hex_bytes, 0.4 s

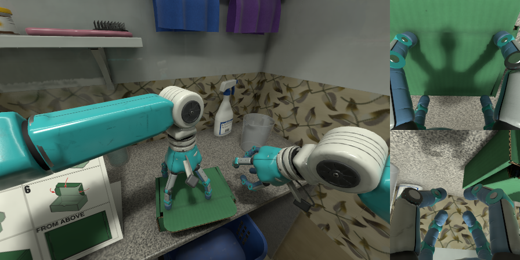R 135 284 289, -33 71 63, -91 -41 -2, 35, tips 0 -24 123, 24 0 123, 0 24 123, -24 0 124. L -27 313 262, 1 100 0, -50 0 -86, 120, tips 0 67 123, 66 0 123, 0 -66 123, -66 0 124. Base. Head -12 30. Camera 402, 0 50 87, 100 0 0

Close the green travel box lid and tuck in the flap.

68A90299C805AC959DBA08008008008008008008008008008008008007A779368E7FF8027E51128007F47EF800800800800800800800800800800800800800800
